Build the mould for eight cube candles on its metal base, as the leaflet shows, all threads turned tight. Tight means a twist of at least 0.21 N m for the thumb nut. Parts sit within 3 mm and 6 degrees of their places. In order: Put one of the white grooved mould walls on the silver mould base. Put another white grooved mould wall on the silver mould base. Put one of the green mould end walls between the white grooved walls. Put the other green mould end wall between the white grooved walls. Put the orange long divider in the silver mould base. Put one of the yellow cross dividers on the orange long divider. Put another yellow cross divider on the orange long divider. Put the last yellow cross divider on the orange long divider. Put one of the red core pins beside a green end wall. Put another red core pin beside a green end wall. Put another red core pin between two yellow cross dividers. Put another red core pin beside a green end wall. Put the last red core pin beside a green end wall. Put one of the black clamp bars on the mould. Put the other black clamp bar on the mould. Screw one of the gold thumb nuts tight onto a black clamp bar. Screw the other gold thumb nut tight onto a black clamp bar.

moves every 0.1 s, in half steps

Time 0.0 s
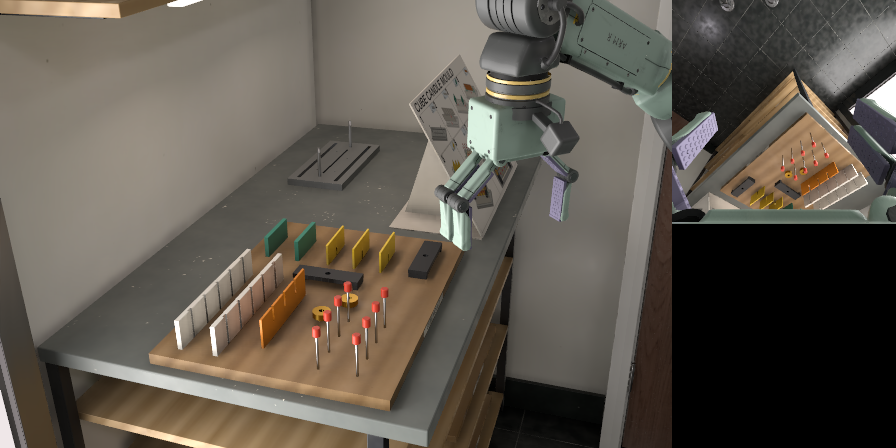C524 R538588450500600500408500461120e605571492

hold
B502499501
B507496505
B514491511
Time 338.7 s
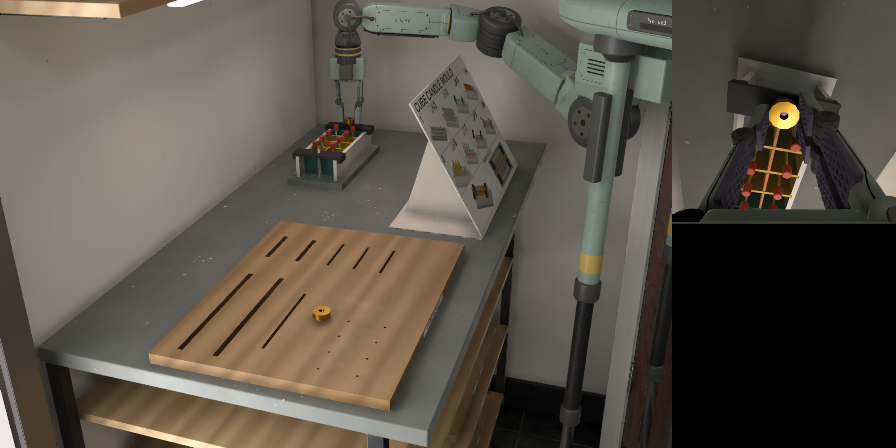C524 R500642737500600500599500484028e590591729

R500500497500614500500
R498500499500612500500
R500500500499606502510
R500500500499566502507
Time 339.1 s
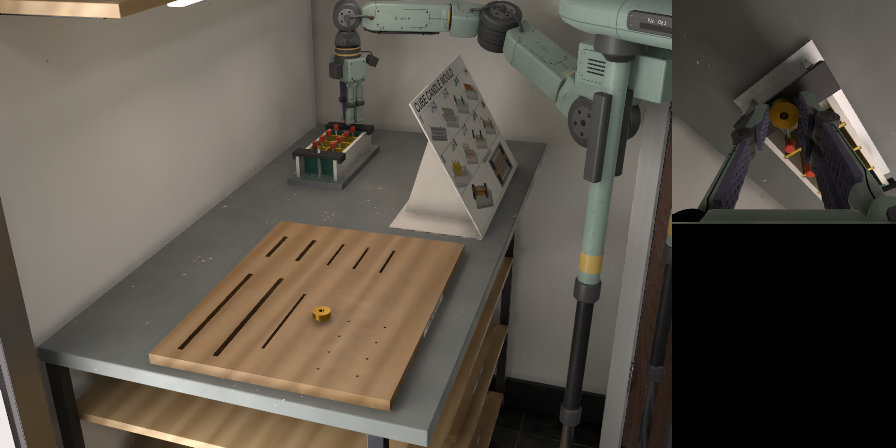C524 R500642737500600500545500411030e590588728

R500500500500524500500
R500500500
R500498500500492500500
R500498500500450500500
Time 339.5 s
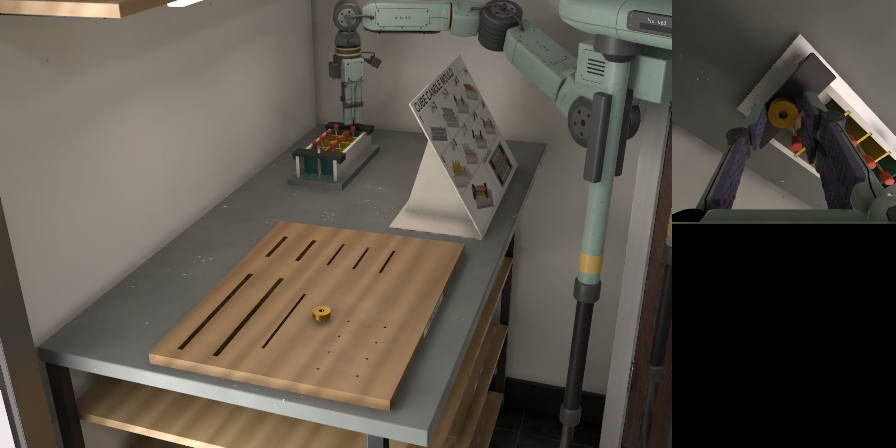C524 R500642737500600500537500407035e590588727

R500498500500408500500
R500498500500388500500
R500500500500382500500
R500500500500382500500
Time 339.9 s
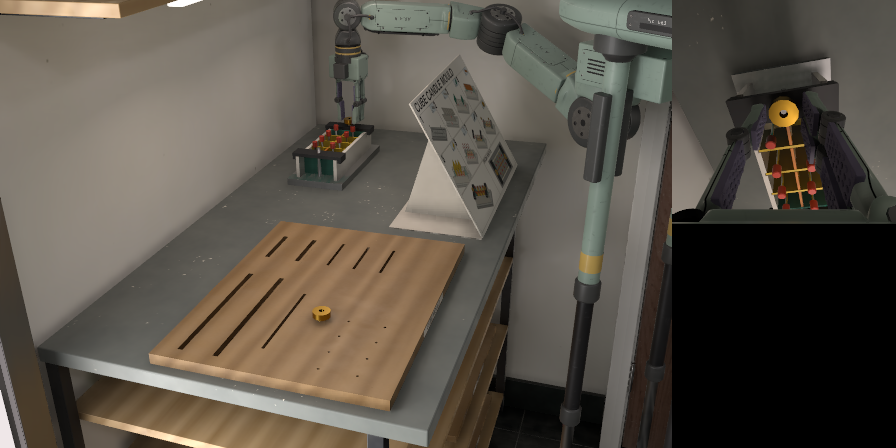C524 R500641737500600500586500449035e590591729

R500500500500382500500
R500500500500386500500
R500500500500384500500
R500500500500386500500
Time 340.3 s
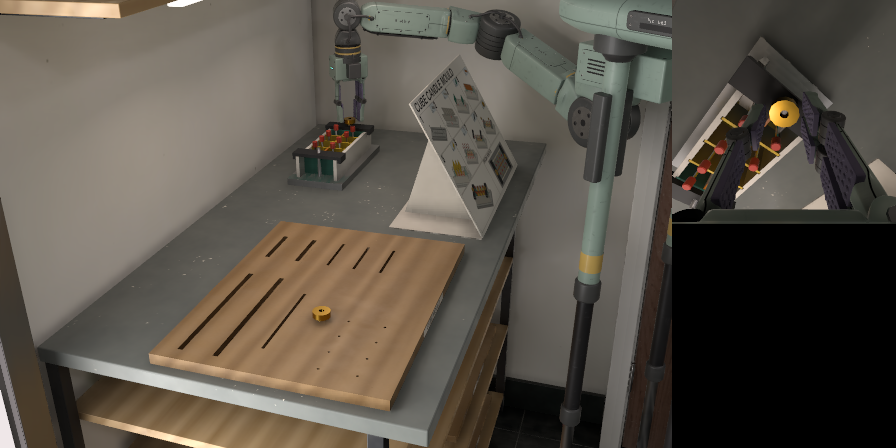C524 R500641737500600500590500544035e589594730

R500500500500386500500
R500500500500384500500
R500500500500382500500
R500502500500384500500
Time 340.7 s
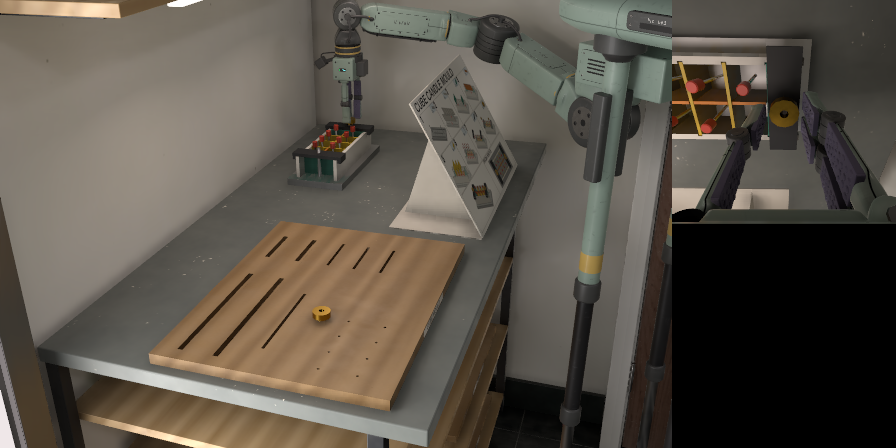C524 R500641737500600500535500594035e589597731

R500502500500386500500
R500500500500386500500
R500500500500384500500
R500500500500384500500
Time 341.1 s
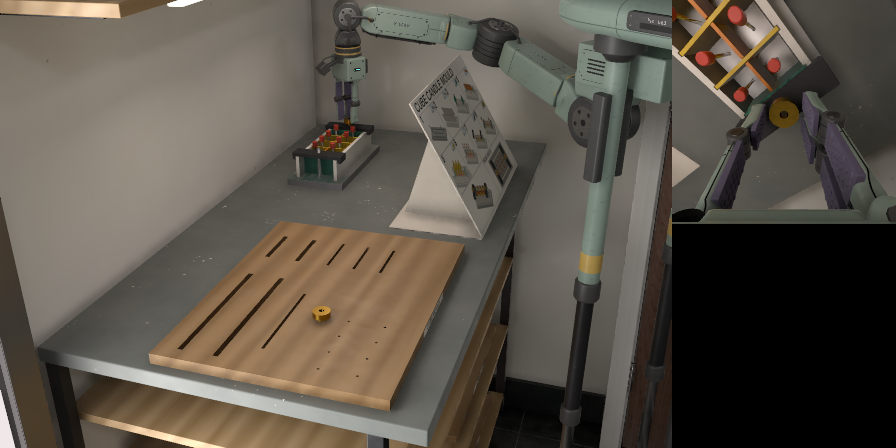C524 R500641737500600500442500582035e588599731

R500500500500384500500
R500500500500384500500
R500500500500386500500
R500500500500386500500
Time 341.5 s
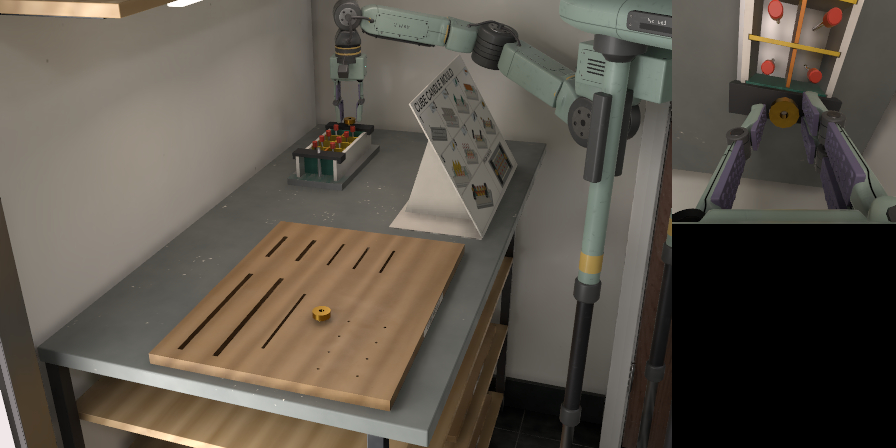C524 R500641737500600500400500509035e588601732

R500500500500384500500
R500500500500382500500
R500500500500386500500
R500500500500384500500
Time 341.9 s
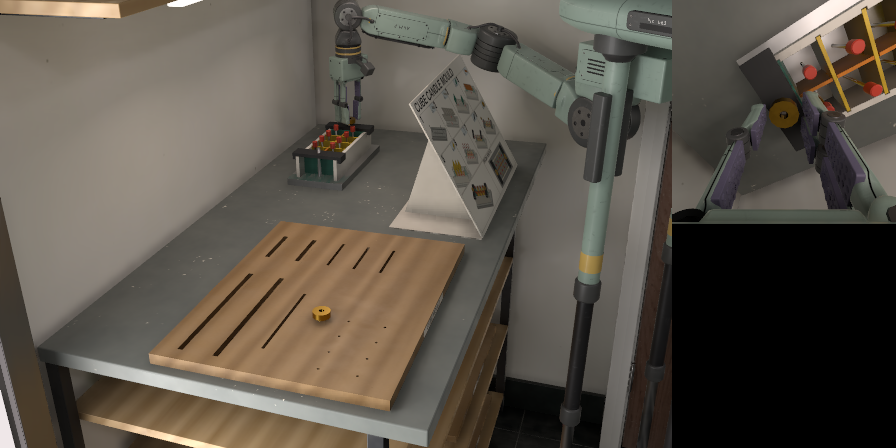C524 R500641737500600500429500429035e588602732

R500500500500392500500
R500500500500434500500
R500502500500478500500
hold
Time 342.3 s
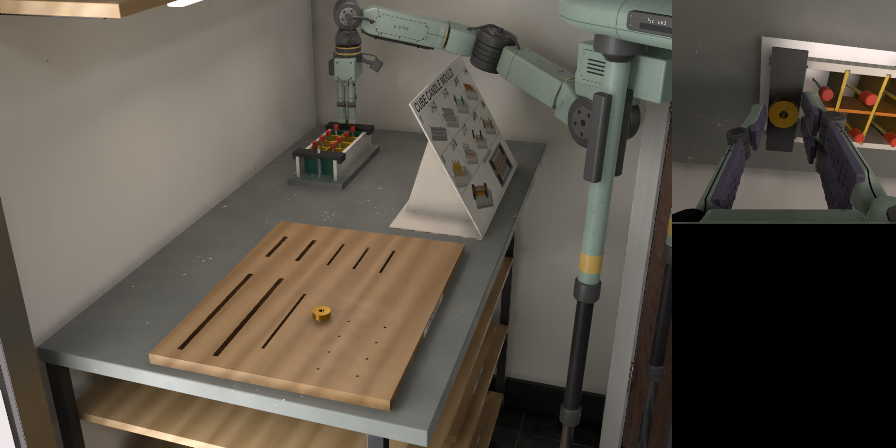C524 R500641737500600500473500404035e588603732

R500500500
R500500500500500500465
hold
R500500500
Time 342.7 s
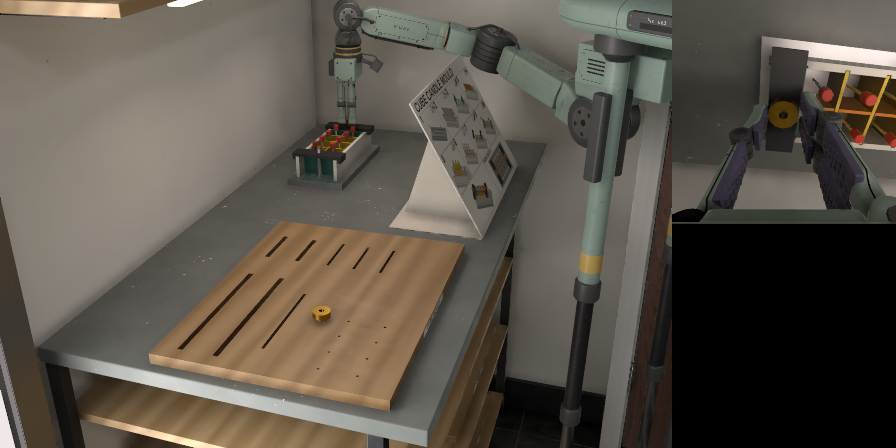C524 R500641737500600500474500403032e588603732

hold
hold
hold
R500500497500508500500
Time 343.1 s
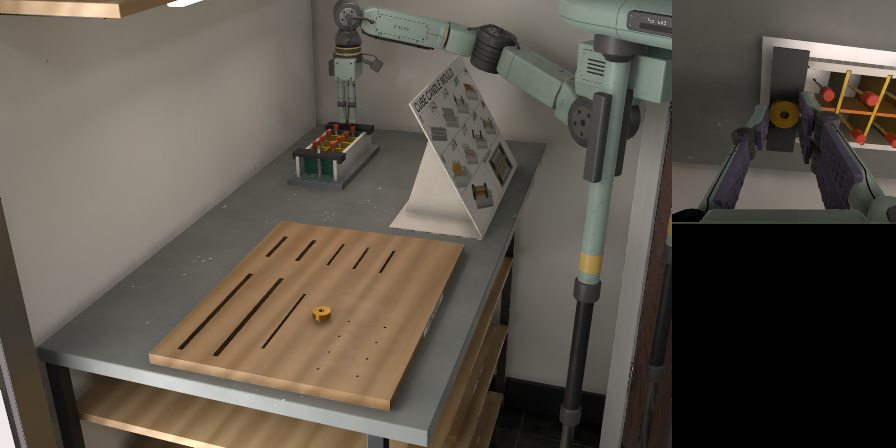C524 R500641737500600500473500404028e588603732

R500500497500548500500
R498500499500592500500
R498500499500612500500
R498500499500616500500
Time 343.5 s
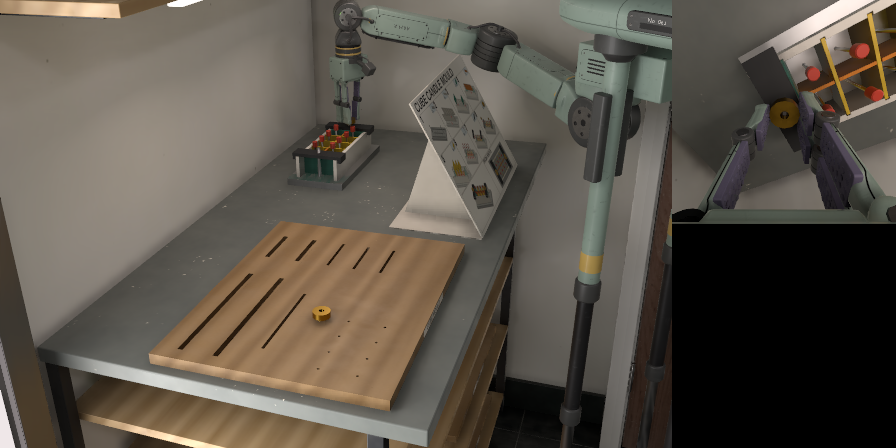C524 R500641737500600500419500441028e588602732

R498500499500616500500
R498500499500618500500
R498500499500618500500
R498500499500616500500
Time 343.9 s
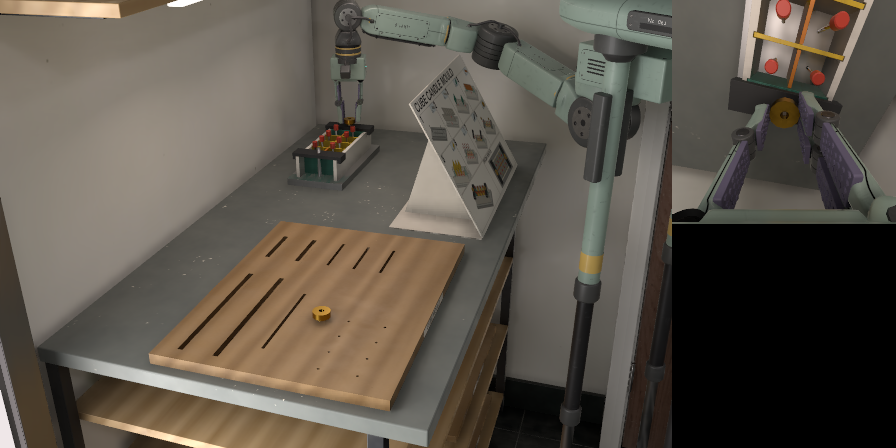C524 R500641737500600500403500524028e588600732

R498500499500616500500
R498500499500614500500
R498500499500616500500
R500500500500614500500e500498500
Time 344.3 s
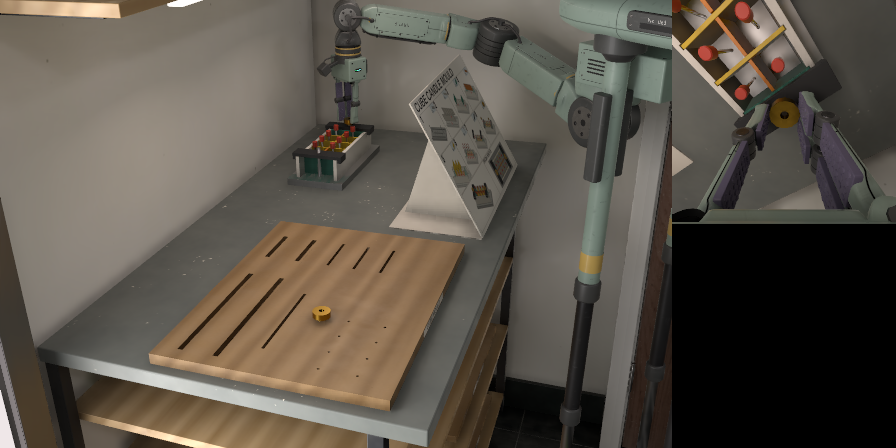C524 R500642737500600500456500590028e589598731

R500500500500616500500
R500500500500614500500
R500500500500618500500
R500500500500616500500
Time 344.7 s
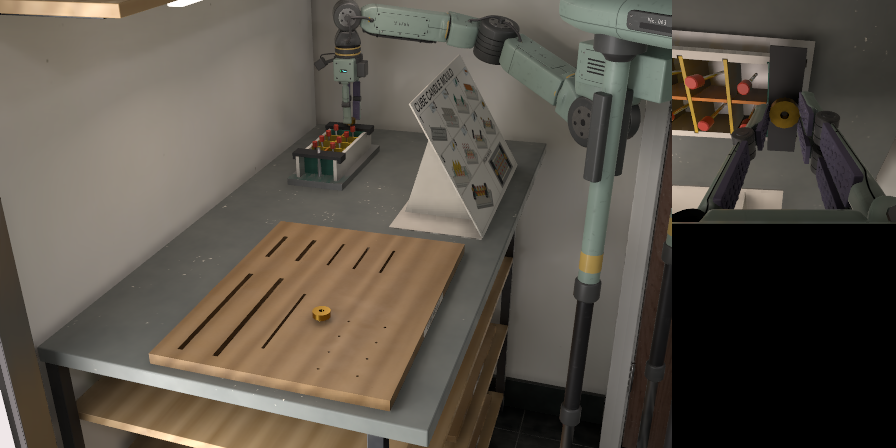C524 R500642737500600500541500591028e589597731

R500500500500616500500
R500500500500614500500
R500500500500618500500
R500500500500616500500
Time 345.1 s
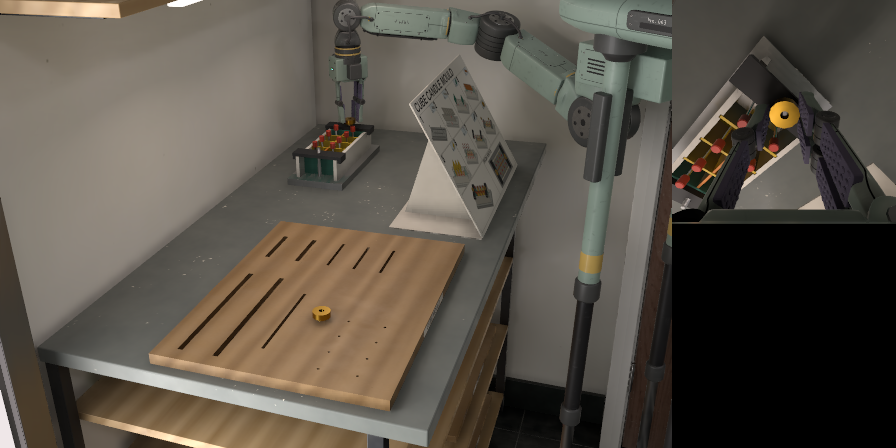C524 R500642737500600500592500538028e589594730

R501500498500616500500
R501500498500618500500
R501500498500616500500
R501500498500616500500
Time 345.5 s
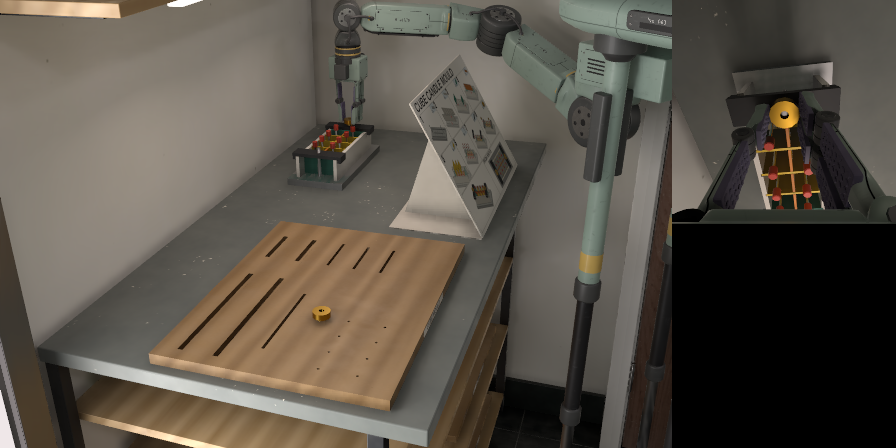C524 R500642737500600500589500454028e590591729

R501500498500614500500
R501500498500608500510
R500500497500566500507
R500500497500522500500
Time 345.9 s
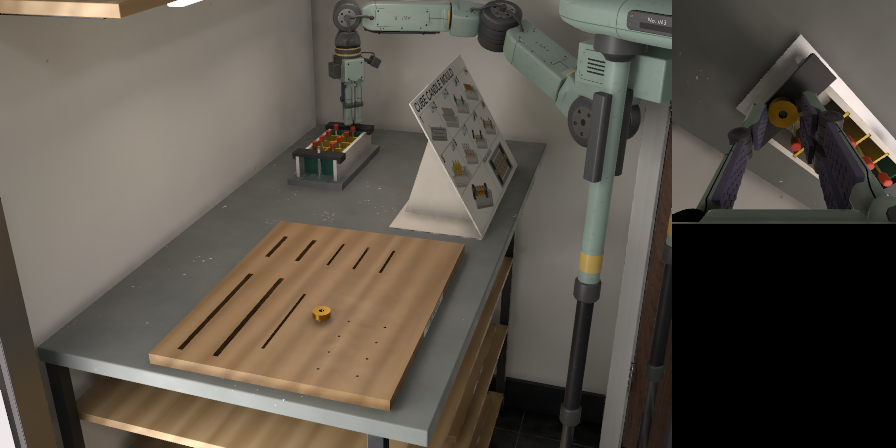C524 R500642736500600500536500407035e590588728

hold
R500498503500492500500
R500498503500452500500
R500498500500410500500
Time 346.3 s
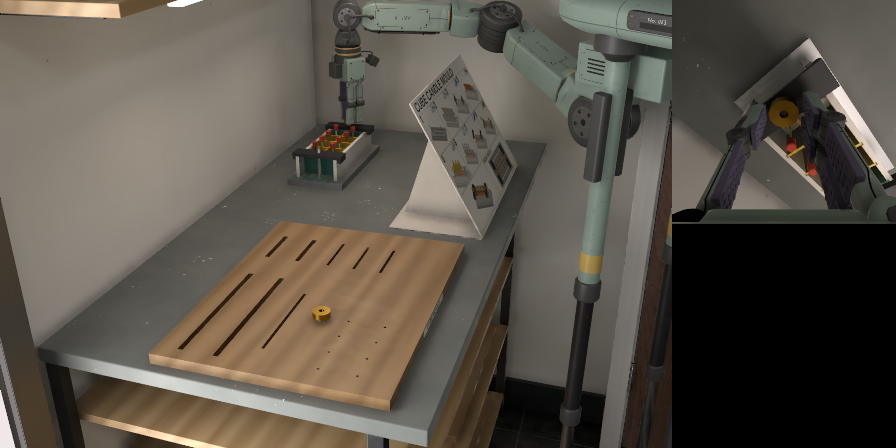C524 R500641737500600500558500418035e590589728

R500498500500390500500
R500500500500386500500
R500500500500384500500
R500500500500382500500
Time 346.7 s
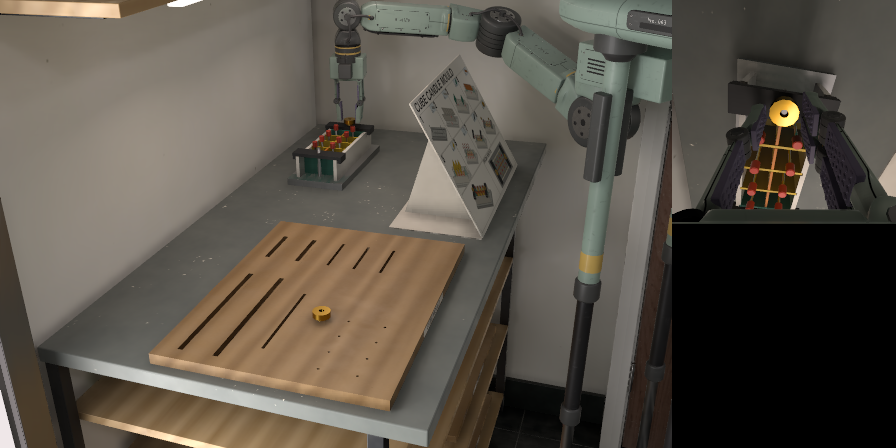C524 R500641737500600500600500491035e589592729

R500500500500384500500
R500500500500386500500
R500500500500386500500
R500502500500384500500
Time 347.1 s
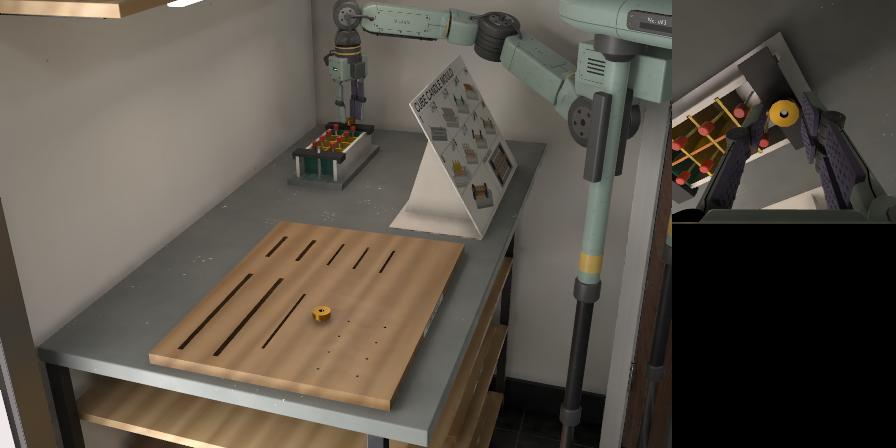C524 R500641737500600500572500570035e589595730

R500500500500386500500
R501500498500384500500
R501500498500384500500
R500500500500386500500
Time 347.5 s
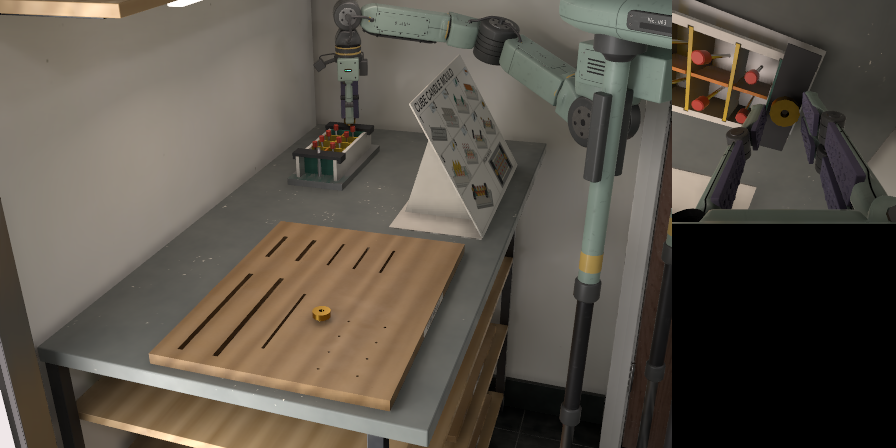C524 R500641737500600500494500600035e589597731

R499500502500384500500
R500500500500382500500
R500500500500382500500
R500500500500384500500
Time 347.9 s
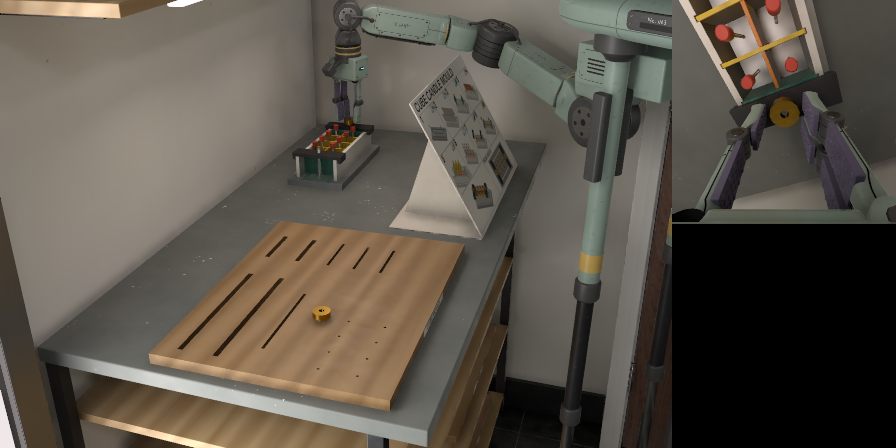C524 R500641737500600500419500558035e588599732

R498500499500384500500
R498500499500386500500
R500502500500384500500
R502500501500386500500
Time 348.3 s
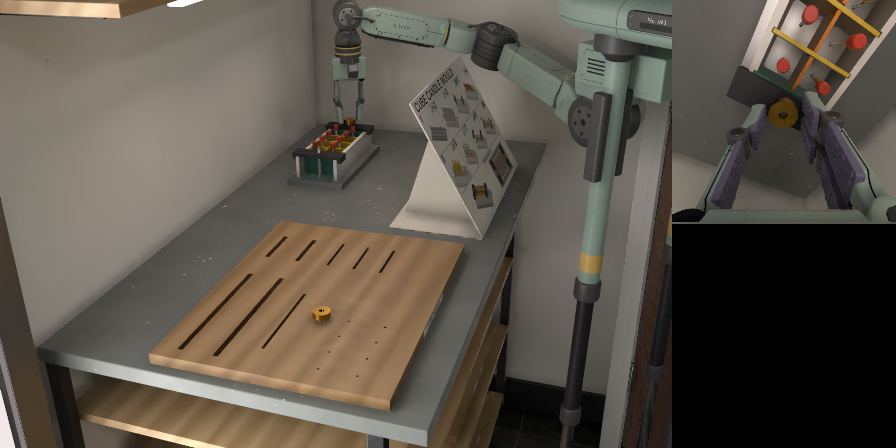C524 R500641737500600500403500476035e588601732

R502500501500384500500
R500500500500384500500
R498500499500384500500
R500500500500392500500
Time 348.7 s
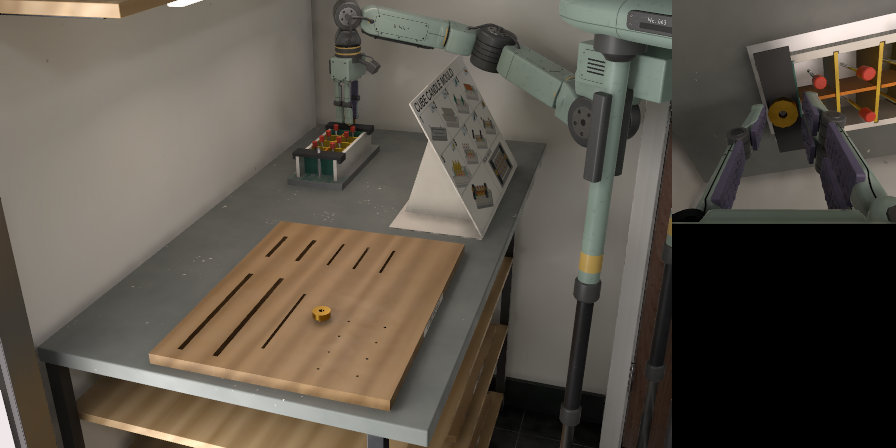C524 R500641737500600500455500411035e588603732

R500502500500432500500
R500502500500476500500
R500500500
hold
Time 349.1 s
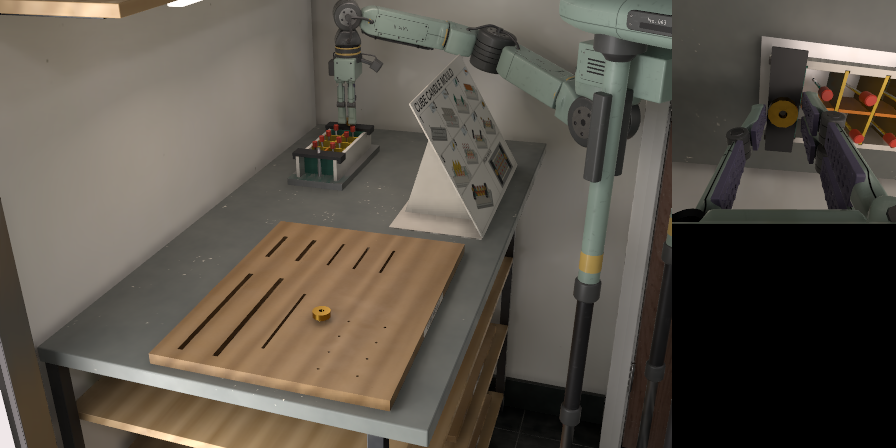C524 R500641737500600500474500403035e587603732

R500500500500502500465
hold
hold
hold
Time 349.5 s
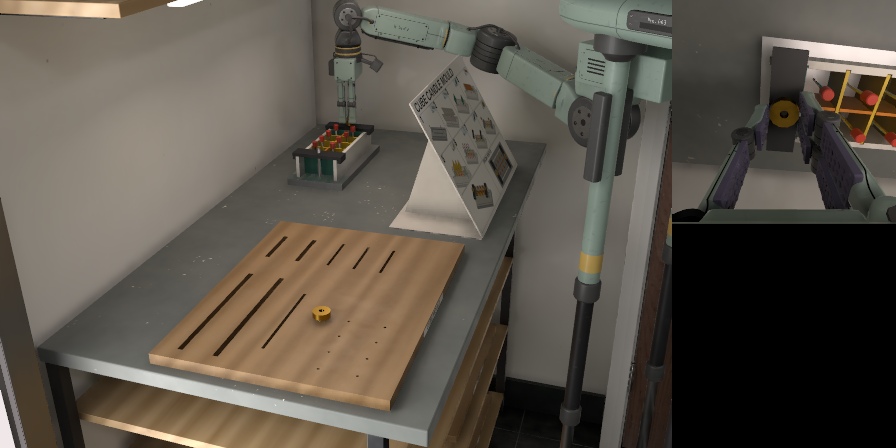C524 R500641737500600500473500404029e588603732

hold
hold
R500500500500508500500
R500500500500548500500
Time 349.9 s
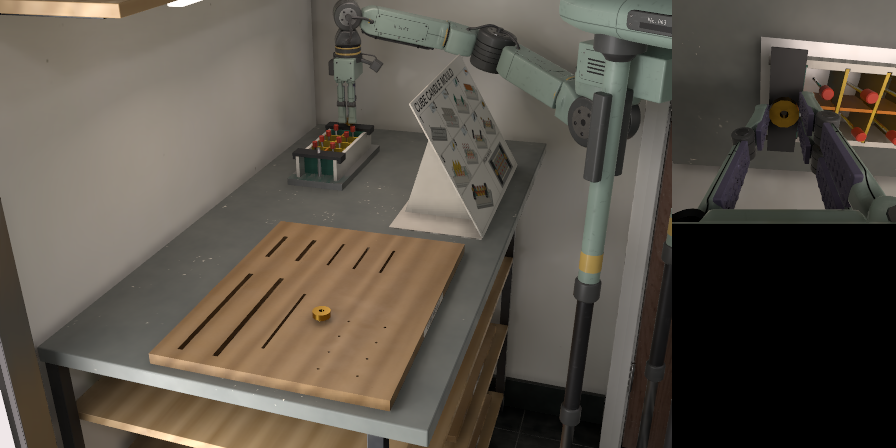C524 R500641737500600500471500404028e588603732

R498500499500592500500
R500500497500610500500
R498500499500614500500
R498500499500616500500
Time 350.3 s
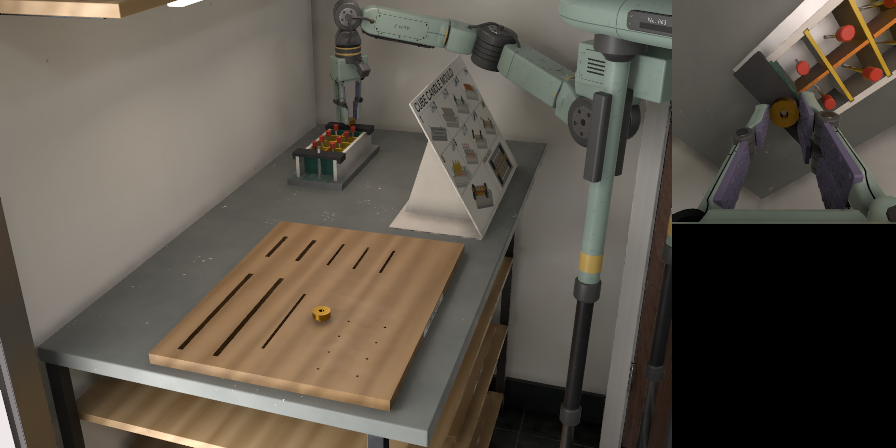C524 R500641737500600500413500451028e588602732

R498500499500614500500
R498500499500618500500
R498500499500618500500
R498500499500614500500e498498499
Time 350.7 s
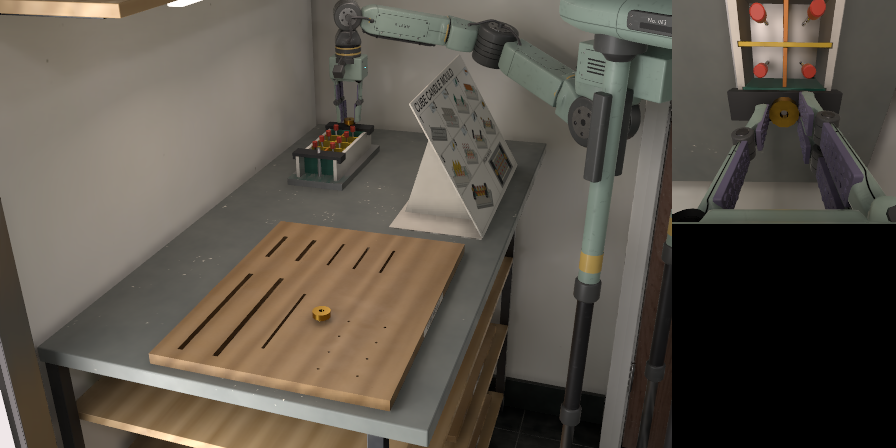C524 R500641737500600500411500545028e588600732

R498500499500616500500
R498500499500614500500
R498500499500616500500
R500500500500614500500
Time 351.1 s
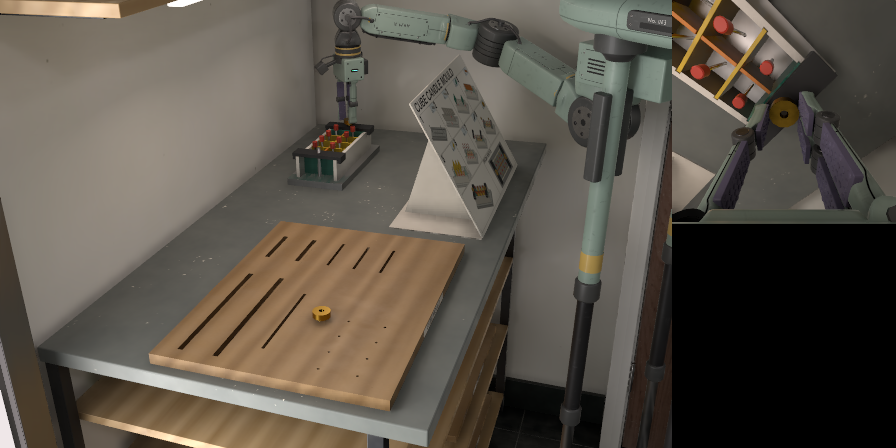C524 R500641737500600500477500597028e588599731

R500500500500612500500
R500500500500584500500
R498500499500554500500
R498500499500540500500
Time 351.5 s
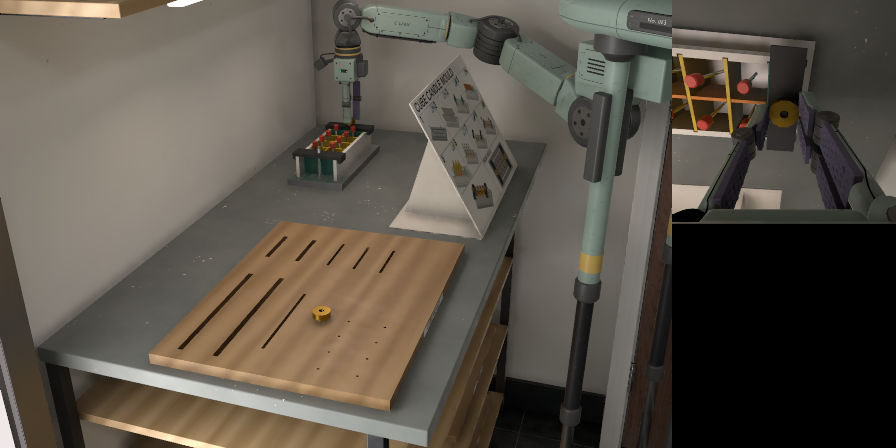C524 R500642737500600500529500596028e589597731

R500500500500538500500
R500500500500538500500
R500500500500544500500
R500500500500570500500
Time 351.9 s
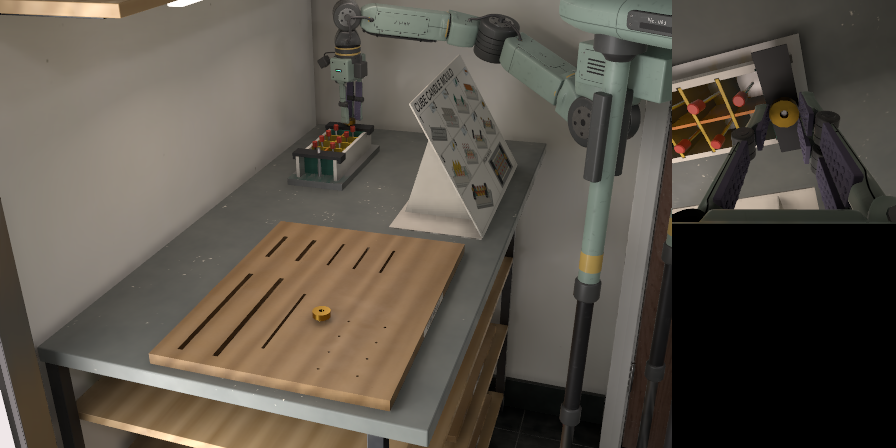C524 R500642737500600500557500582028e589596731

R500500500500598500500
R500500500500612500500
R500500500500616500500
R500500500500616500500
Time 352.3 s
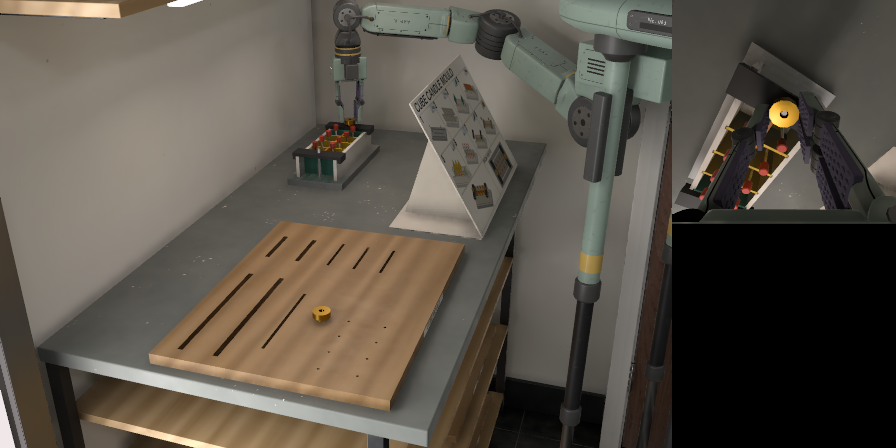C524 R500642737500600500600500507028e589593730

R500500500500612500500
R500500500500584500500
R500500500500556500500
R501500498500542500500
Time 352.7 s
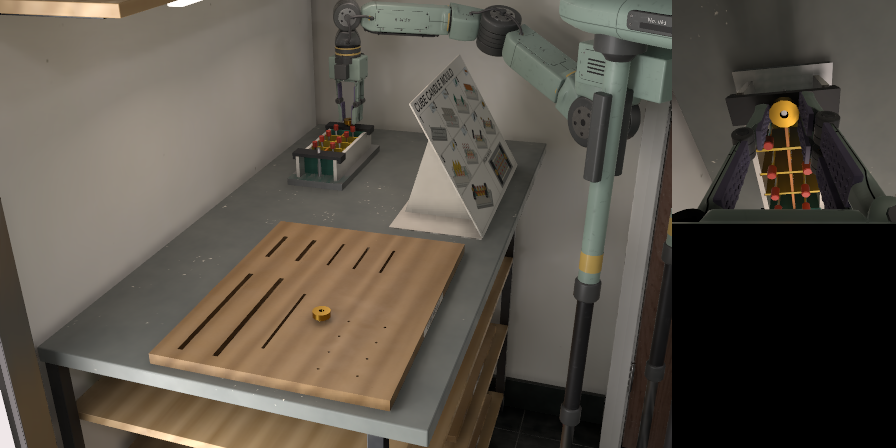C524 R500642737500600500588500452028e590591729

R501500498500538500500
R500500500500538500500
R500500500500544500500
R500500500500570500500
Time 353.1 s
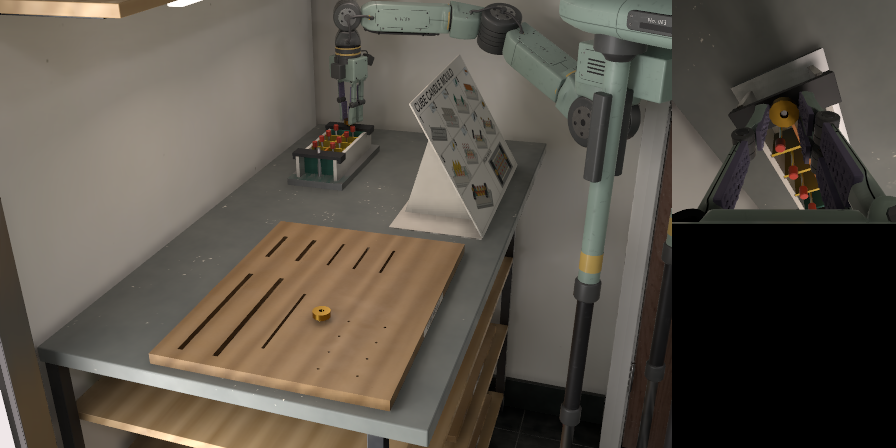C524 R500642737500600500572500430028e590590728

R501500498500590500510
R501500498500564500507
hold
R499500502
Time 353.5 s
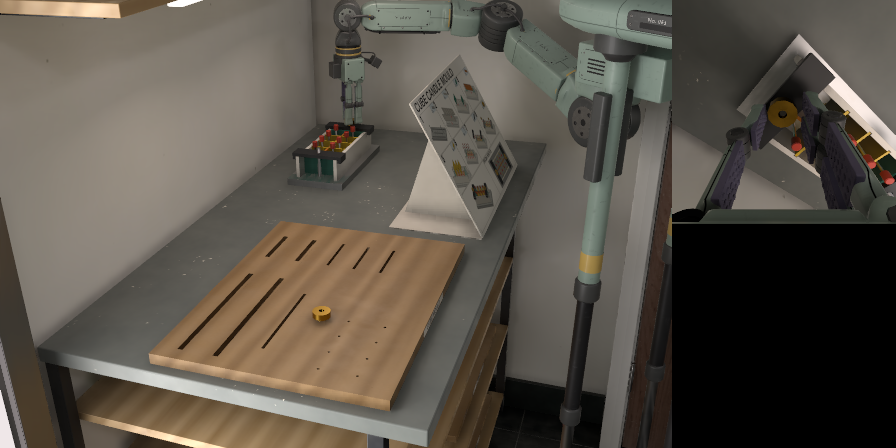C524 R500642737500600500535500406035e590588728

R499500502500492500500
R500498500500454500500
R500496500500414500500
R500498500500394500500
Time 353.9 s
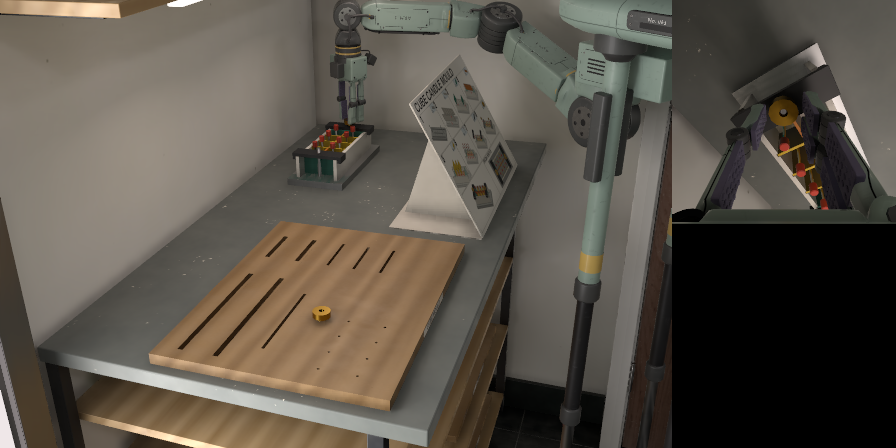C524 R500641737500600500571500429035e590589728

R500500500500392500500
R500500500500392500500
R500500500500392500500
R500502500500392500500
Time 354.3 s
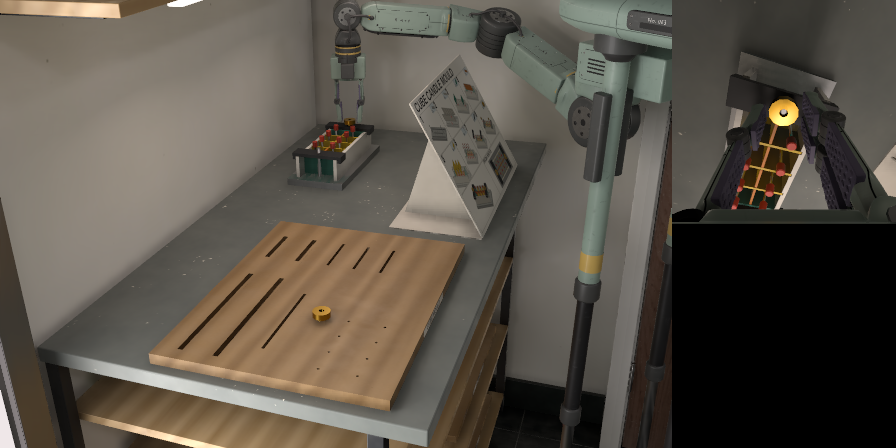C524 R500641737500600500600500493035e589592729

R500500500502392501500
R500500500500392500500
R500500500500390500500
R498502499500394500500
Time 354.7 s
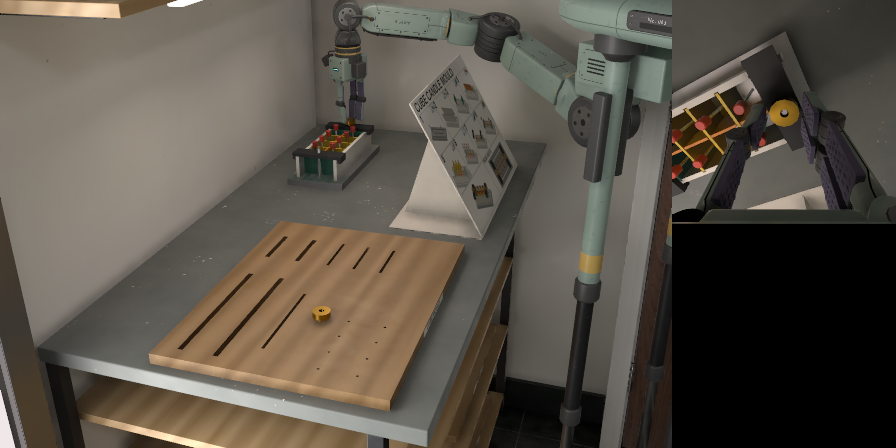C524 R500641737500600500566500575035e589595730

R500500500500394500500
R500500500500394500500
R500500500500392500500
R500500500500390500500
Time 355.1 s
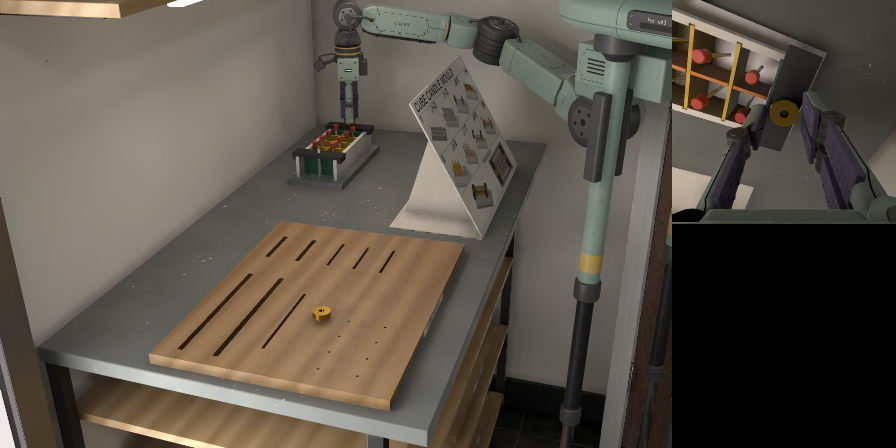C524 R500641737500600500491500600035e589597731

R500500500500392500500
R500500500500394500500
R500500500500392500500
R500500500500392500500
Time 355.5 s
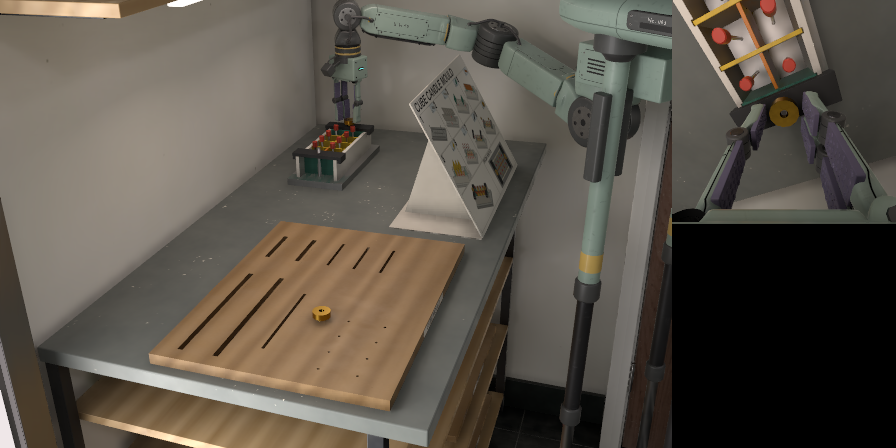C524 R500641737500600500421500562035e588599731

R500500500500392500500
R500500500500394500500
R500502500500390500500
R500506500500390500500
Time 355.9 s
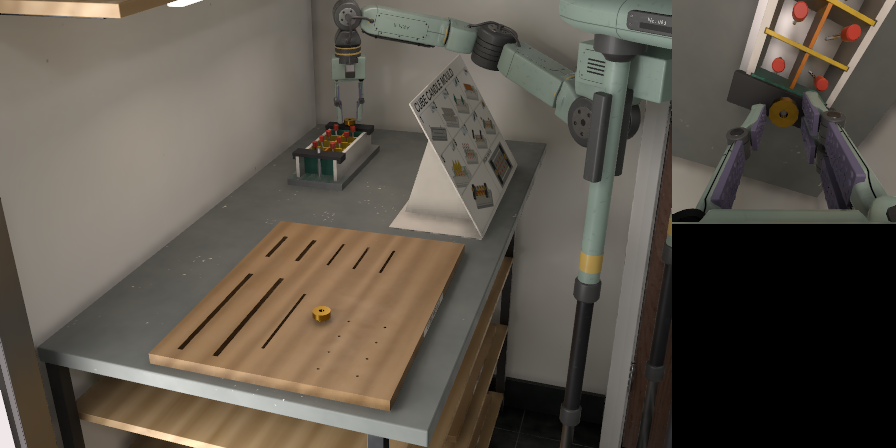C524 R500641737500600500400500497035e588601732

R500508500500398500500
R500504500500438500500
R500500500500478500500
R500500500500496500500
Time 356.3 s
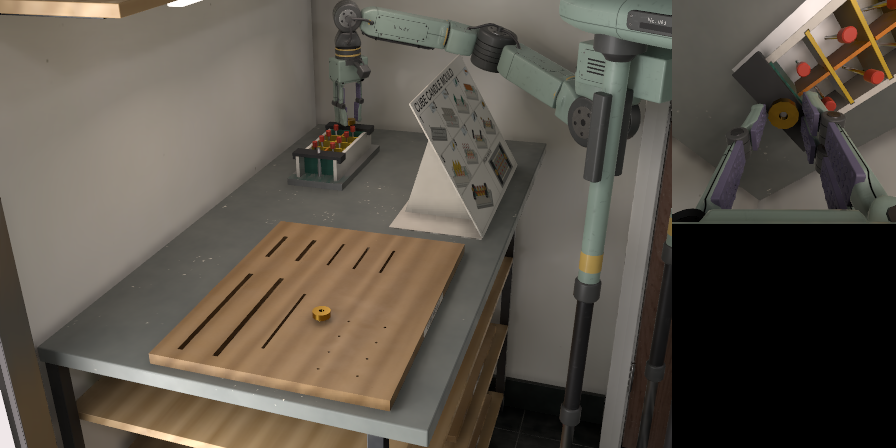C524 R500642737500600500414500450035e588602732

hold
hold
R500500500500500500465
hold
hold
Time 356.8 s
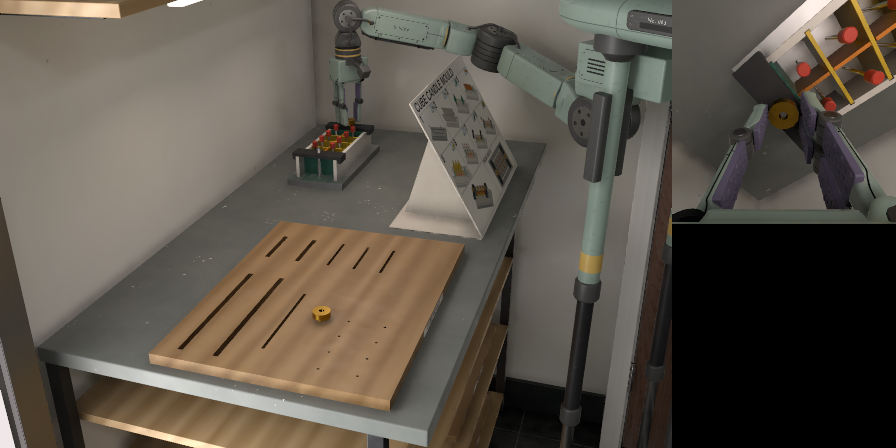C524 R500642737500600500414500449029e588602732

hold
hold
hold
R500500500500508500500
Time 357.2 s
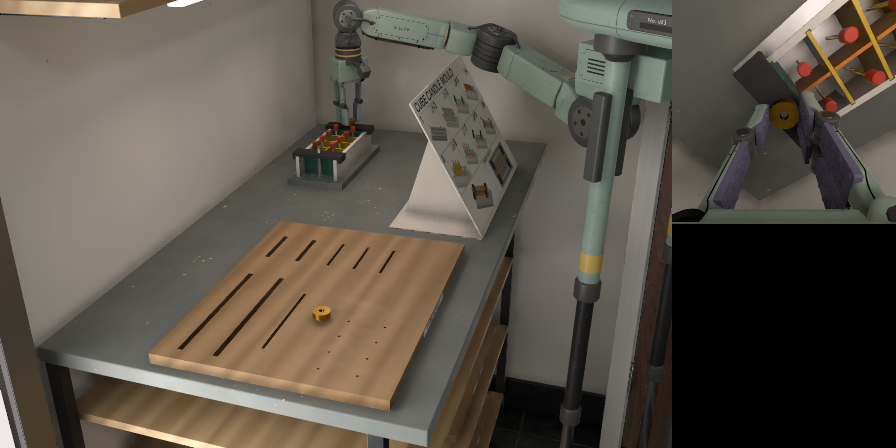C524 R500642737500600500414500449028e588602732

R498500499500544500500
R498500499500582500500
R498500499500600500500
R500500500500606500500
